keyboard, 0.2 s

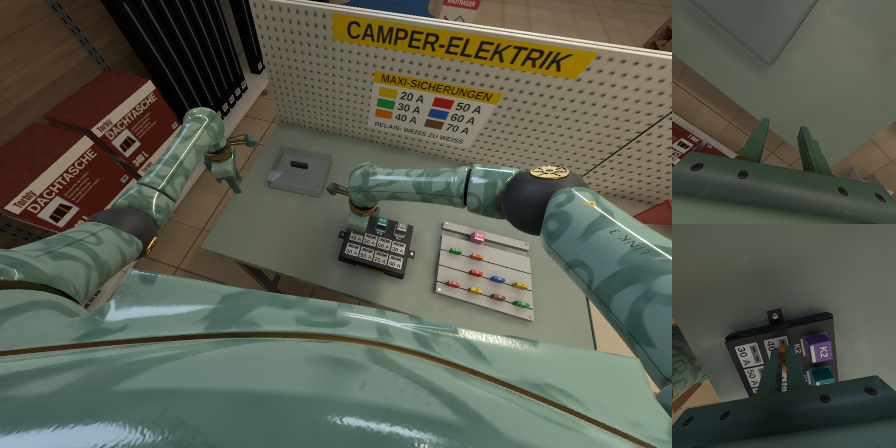R 63 621 319, -1 100 0, 30 0 95, 8. L -300 589 456, 0 100 0, 21 0 -98, 40. Base. Camera 685, 0 88 47, 100 0 0

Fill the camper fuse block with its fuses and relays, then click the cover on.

R> f5 x8
